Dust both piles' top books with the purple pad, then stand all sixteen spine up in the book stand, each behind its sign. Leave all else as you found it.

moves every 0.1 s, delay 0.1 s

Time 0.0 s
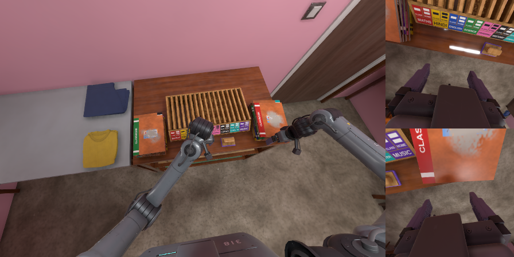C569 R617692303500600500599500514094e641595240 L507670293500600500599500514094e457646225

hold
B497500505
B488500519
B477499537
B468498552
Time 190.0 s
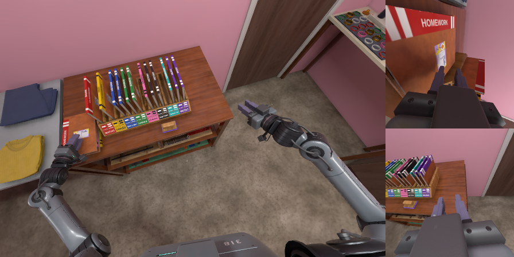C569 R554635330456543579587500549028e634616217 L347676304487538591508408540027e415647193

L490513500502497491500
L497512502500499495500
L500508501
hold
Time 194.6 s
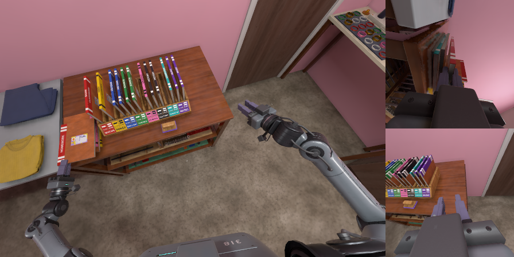C569 R554635330456543579587500549028e634616217 L336682276487502599503400503011e407643184

L497445514499500517500
L497446515499499517500
L499447515499500517500
L500448516499500517500
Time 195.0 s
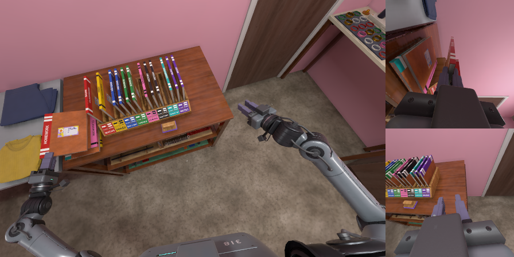C569 R554635330456543579587500549028e634616217 L335659281485504599527404508011e413645182

L501450518498500517500
L506452521497500518500
L510455525497500518500
L513458528497500517500e494499513
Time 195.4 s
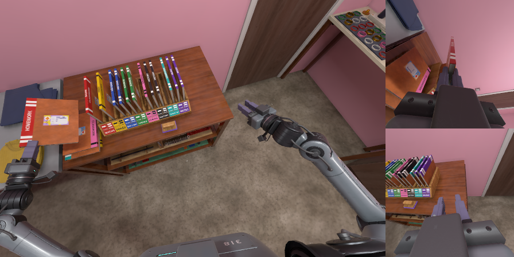C569 R554635330456543579587500549028e634616217 L337638289483507598551415515011e411645182

L516461530496501516500e492499516
L520464532495501516500e490498516
L522467534495501516500
L525471536495501516500
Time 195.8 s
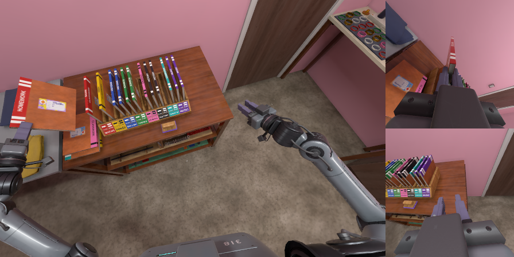C569 R554635330456543579587500549028e634616217 L342623300481511598569431521011e406643188

L527474538494501515500
L528477538494501515500
L529480539494501515500
L530485539494501515500
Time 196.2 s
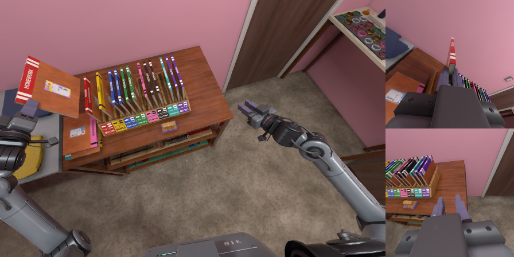C569 R554635330456543579587500549028e634616217 L355609319478519596585455528011e400641198

L530491539493501515500
L528502538492502515500
L526515535492502514500
L521529528492502512500
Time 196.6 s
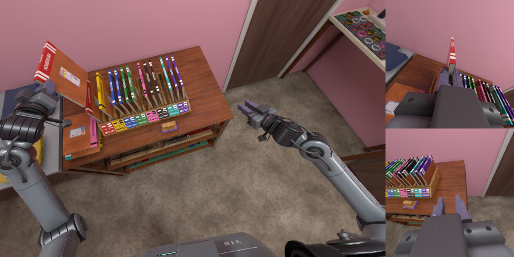C569 R554635330456543579587500549028e634616217 L367606334474525593592477532011e397637211

L514543519493501509500
L507545511494501506500
L503539505496501504500
L500524502499501502500
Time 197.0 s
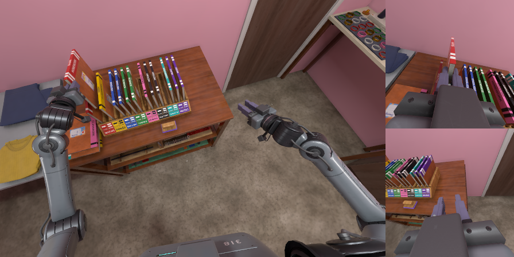C569 R554635330456543579587500549028e634616217 L375623346470534589595498532011e397637213

L500511500
L500501500
hold
hold
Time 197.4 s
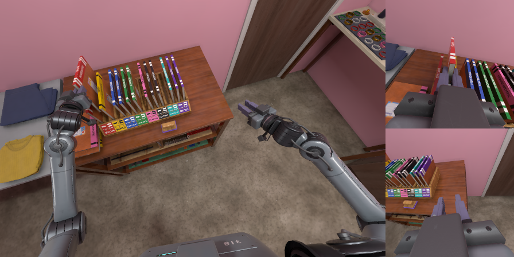C569 R554635330456543579587500549028e634616217 L375630346471535589595500531011e398638211

hold
hold
L499498501
L499498501502500501500
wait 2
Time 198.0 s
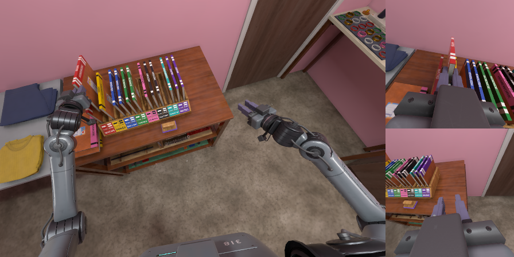C569 R554635330456543579587500549028e634616217 L375629346471534589595500531011e398637211

hold
L500507499502500500500
L501516496504500501500
L505523487509500503500
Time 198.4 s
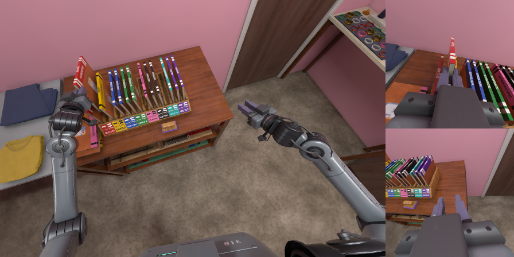C569 R554635330456543579587500549028e634616217 L375632346471533590595500531011e398638210

L507525479514500504500
L508528476515500505500e513509464
L508527476514500505500
L508518476509500503500
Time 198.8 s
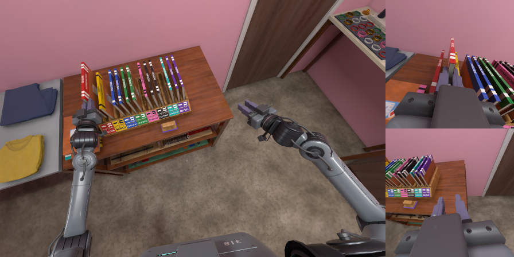C569 R554635330456543579587500549028e634616217 L378644337469512594595500531012e403642197

L507510479
L503512490499500500500
L499521502498500499500
L498529508495500498500
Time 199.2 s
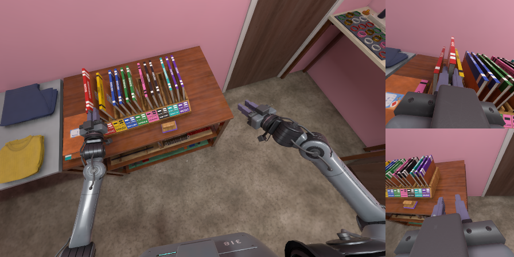C569 R554635330456543579587500549028e634616217 L380650331469507595595500531011e407644189

L497529510495500498500
L498517507
hold
hold
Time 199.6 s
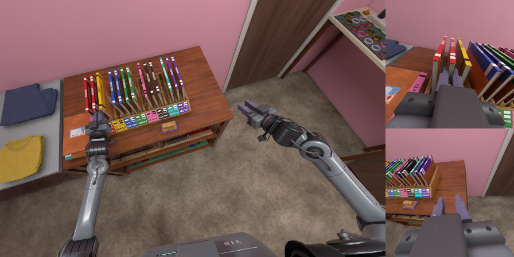C569 R554635330456543579587500549028e634616217 L379660334469513594595500531012e408644193

hold
L500501500500500500516
L500501499
hold
L501500498
L501499498
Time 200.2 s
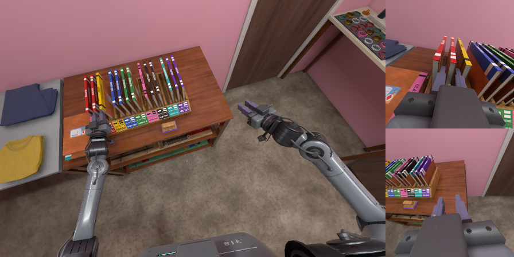C569 R554635330456543579587500549028e634616217 L379660334469513594595500531028e408644193

L501500497
L501500496
L502499494
L503498489500500501500
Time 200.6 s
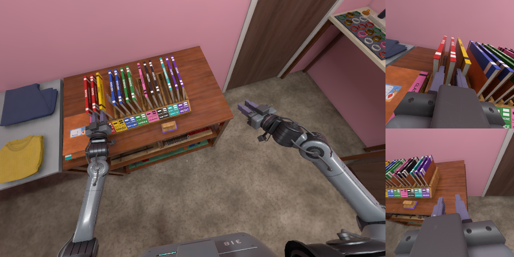C569 R554635330456543579587500549028e634616217 L379660332469513594595500531027e408644191

L504498484499500502500
L502498478497501507500
L498498474494503512500
L494499476493504515500
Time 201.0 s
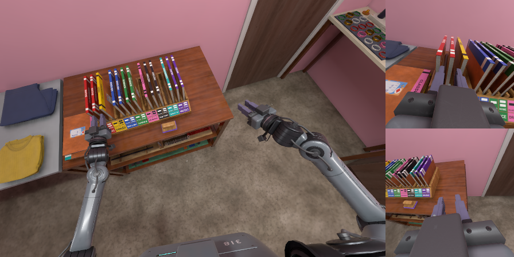C569 R554635330456543579587500549028e634616217 L381659327469514594595503531027e407643184

L493500481493503516500
L493501485493503516500
L493501485492504516500
L491501484492504517500
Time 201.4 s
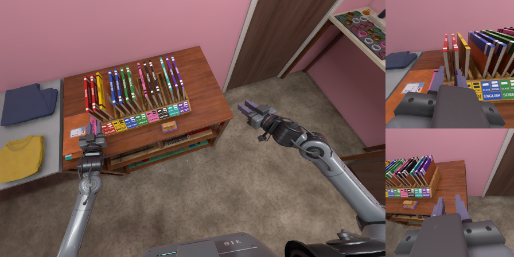C569 R554635330456543579587500549028e634616217 L378659316470517594592531524027e400637175

L491500484493503516500
L491501485493503516500
L490502485492503516500
L488503486492503516500
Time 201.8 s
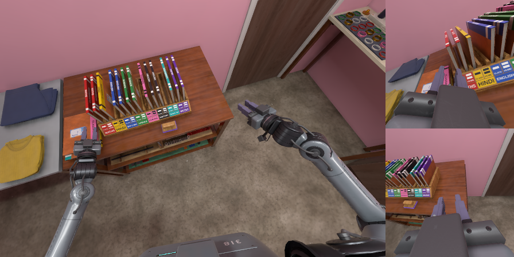C569 R554635330456543579587500549028e634616217 L374659309470521593582555514027e393631170

L487505487492503516500e483482493
L486507488492503516500e484482495
L484508489491503516500e486484497
L481511491491503515500
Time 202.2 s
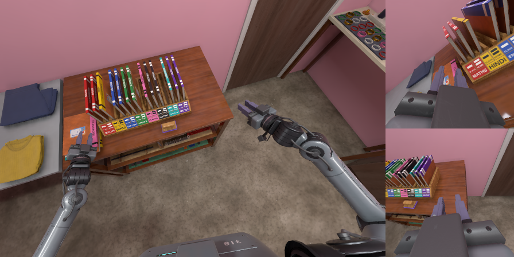C569 R554635330456543579587500549028e634616217 L369661303469525592566575502027e386623166

L478513493491503515500
L473518496491503515500
L469522499490503515500
L465525502490503515500
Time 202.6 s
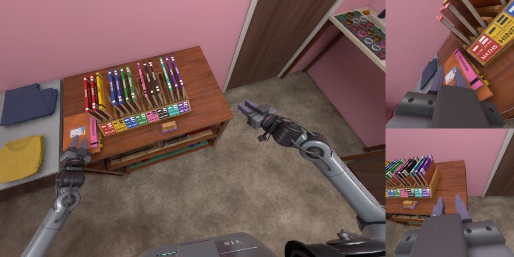C569 R554635330456543579587500549028e634616217 L361666300468529590549586490027e381618167

L465526504490502515500
L471525506490502515500
L479521507491502514500
L488517505494502509500
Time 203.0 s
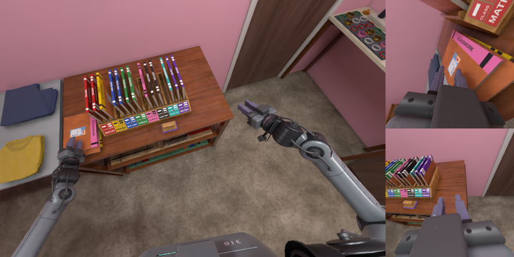C569 R554635330456543579587500549028e634616217 L344678302463535586524593472027e378618175

L496513502497501504500
L500507500
hold
hold
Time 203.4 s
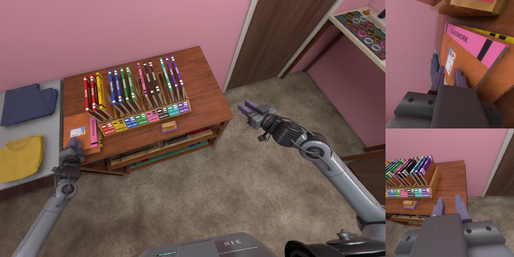C569 R554635330456543579587500549028e634616217 L341683303461536585515593467027e379620179

L503503494
L505503487
L508503477
L509503472
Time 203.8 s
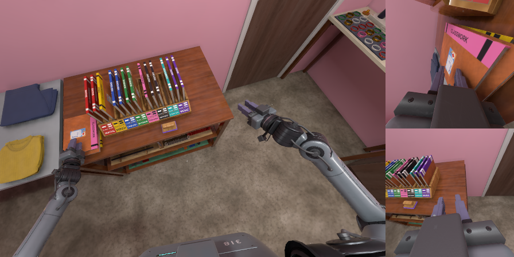C569 R554635330456543579587500549028e634616217 L342683300461536585515593467027e379619177

L509503473
L508502478
L506494484
L506487488500500500500
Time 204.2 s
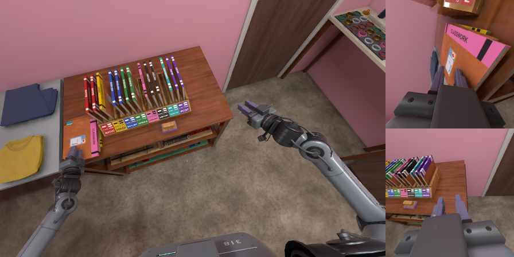C569 R554635330456543579587500549028e634616217 L345683291461536585515593467027e378615169

L516489485502500501500
L527497478504500502500
L535502473506500502500
L534504474507500503500
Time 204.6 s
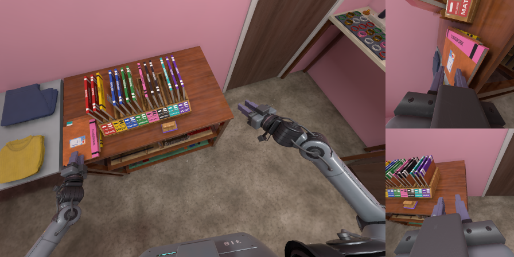C569 R554635330456543579587500549028e634616217 L354680282461532586513595470027e379612163

L525511480511500505500
L515518487515500507500
L508521497517500508500
L502519506516500507500
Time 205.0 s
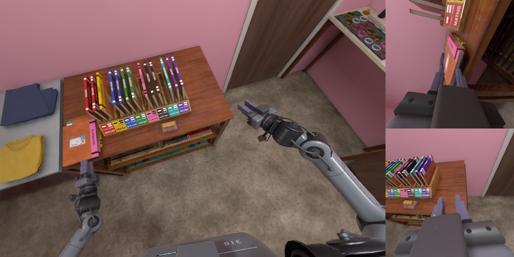C569 R554635330456543579587500549028e634616217 L363686274459513590505599488027e391622157

L497511517510500504500
L494504523
L493500520
L495500513
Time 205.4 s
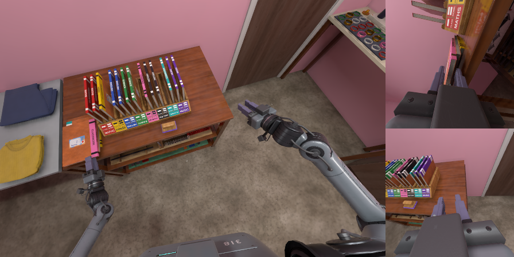C569 R554635330456543579587500549028e634616217 L362690281458499591500600501027e400634166

L498501506
hold
hold
hold
hold
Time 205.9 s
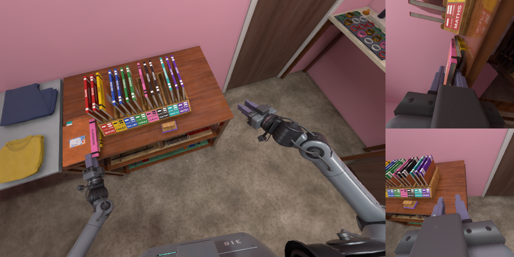C569 R554635330456543579587500549028e634616217 L361690284458500591500600500027e400635169

hold
L500500499
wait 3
L500500500500500500472
hold
hold
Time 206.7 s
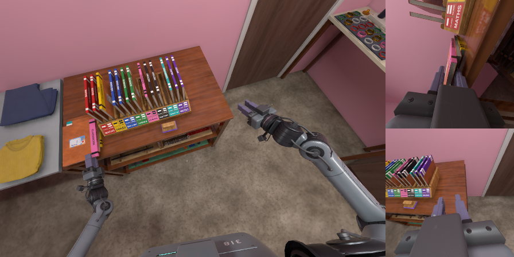C569 R554635330456543579587500549028e634616217 L361690284458500591500600500027e400635169

hold
hold
hold
L500495501
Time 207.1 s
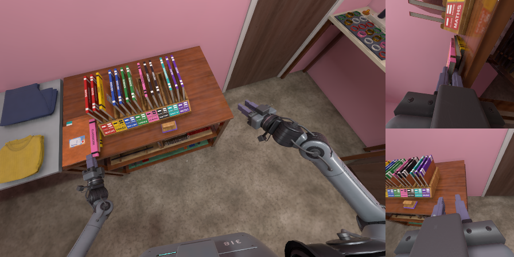C569 R554635330456543579587500549028e634616217 L361690283458500591500600500011e400635169

L501485501
L501471503503500498500
L501457507507501494500
L504448510509501491500e485483490
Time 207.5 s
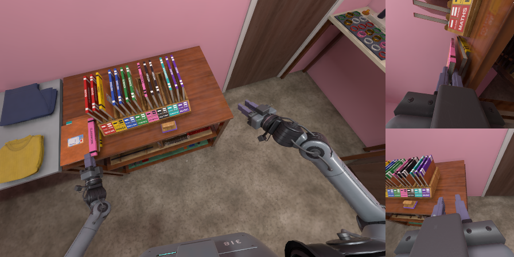C569 R554635330456543579587500549028e634616217 L361684284458501591503600500011e397632166

L505446512510501491500e486484492
L505447512511501490500
L506448512510501490500
L508449513510501489500
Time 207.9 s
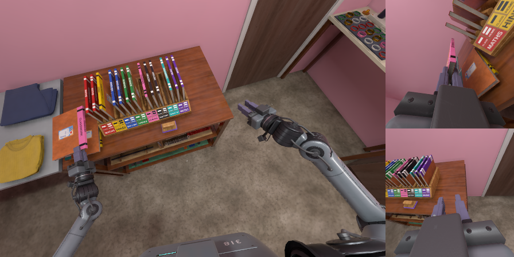C569 R554635330456543579587500549028e634616217 L364662289459497591519597512011e391624161

L511450517510501488500
L515453520509501487500
L519457523508501486500
L522460526507500485500e501511518
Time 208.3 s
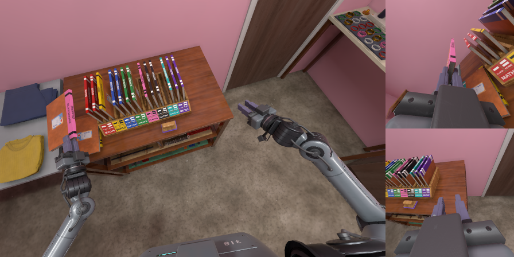C569 R554635330456543579587500549028e634616217 L369640296459495591539589523011e388622161

L525463528506500485500
L528467530505501484500
L530471531505501484500
L532473532504500484500
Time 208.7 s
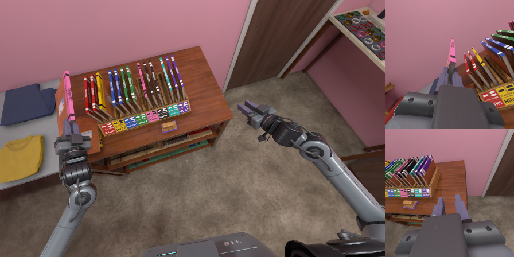C569 R554636330456543579587500549028e634616217 L379625308457500590560575528011e390629171

L533475533503500484500
L533477534503501484500
L534479534503501485500
L535481534503500485500
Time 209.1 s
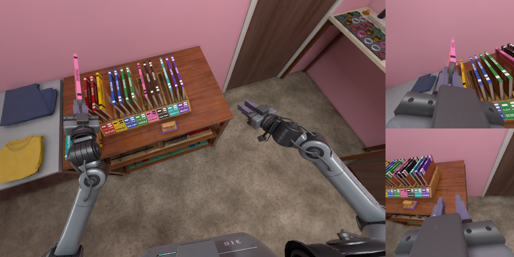C569 R554635330456543579587500549028e634616217 L394614322458509590578555530011e400640192

L536481534503500484500
L536481535503501484500
L535481534503501484500
L535481534503501484500e532492551
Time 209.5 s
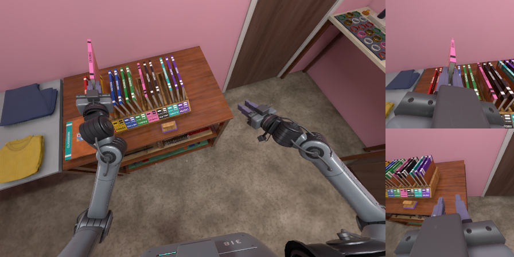C569 R554635330456543579587500549028e634616217 L409607337462518591589533531011e416645217

L536481534503501484500e531487549
L533488532502500485500e531487539
L528500529502500487500
L519517524501500491500
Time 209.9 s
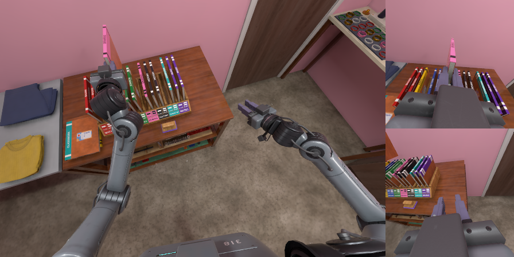C569 R554635330456543579587500549028e634616217 L425599352468526591595509531011e431640238

L508534517500500495500
L500545512
L496550509500500500500
L495547507499500500500
